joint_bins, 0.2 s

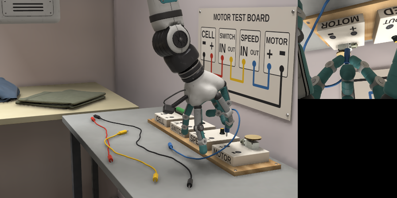R joints 44 57 110 -54 -26 -10, 526 -323 107, 57 -6 -82, 76 41 50, 76, tips 0 -107 137, 111 -36 129, 7 7 143, 13 -17 93, -10 -6 144. Torso joints 872. Base. Camera -40 -1259 383, 35 92 -20, 93 -36 -1

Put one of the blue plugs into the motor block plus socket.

120 131 125 134 135 97 99 128 128 128 128 128 128 128 128 128 128 128 128 128 128 128 128 128 128 128
